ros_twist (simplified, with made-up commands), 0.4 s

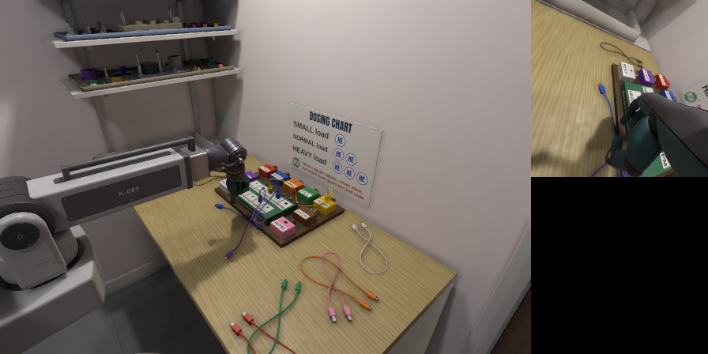R 594 12 104, -18 -17 -97, 67 70 -24, 7, tips 17 29 104, 18 67 105, 6 36 86, -8 32 78, -18 32 70. Base. Camera 76 -697 693, 60 63 -49, 71 -70 -3

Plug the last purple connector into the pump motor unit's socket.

twist: {linear: {x: -0.058, y: -0.062, z: -0.030}, angular: {x: 0.16, y: -0.02, z: 0.59}}
gripper: {position: 0.007}
thumb: {thumb_x: 0.000, thumb_y: 0.000, thumb_z: 0.000}
index: {index_x: 0.000, index_y: 0.000, index_z: 0.000}
middle: {middle_x: 0.000, middle_y: 0.000, middle_z: 0.000}
ring: {ring_x: 0.000, ring_y: 0.000, ring_z: 0.000}
little: {little_x: 0.000, little_y: 0.000, little_z: 0.000}
cmd_vel: {linear: {x: 0.000, y: 0.000}, angular: {z: 0.000}}
